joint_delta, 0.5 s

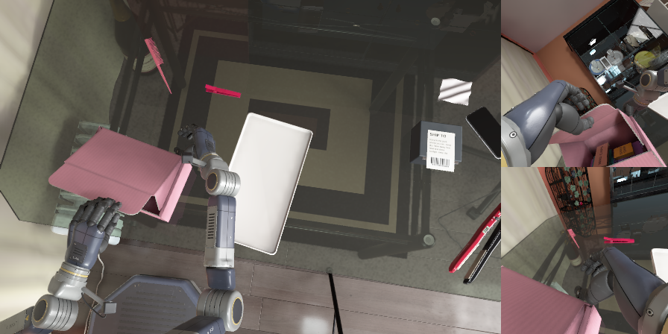R joints 32 34 -41 66 62 -46 14, 639 -127 813, 11 76 -64, 99 -15 0, 34, tips 15 23 124, 21 72 125, 4 71 126, -12 72 121, -27 74 110. L joints -58 -5 -5 125 -68 -55 53, 396 -46 1001, 78 -20 -59, -57 15 -81, 24, tips 15 -28 124, 21 -67 125, 4 -66 125, -13 -66 121, -28 -68 109. Torso joints 544. Base. Camera 282 -375 1919, 26 3 -96, 10 -99 -1

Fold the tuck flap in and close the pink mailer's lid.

R501499500502499500500501t500499500i500500500r500500500l500500500 L523511522452508550524484t500492500i500508500m499510500r500510500l500510500 B500500500
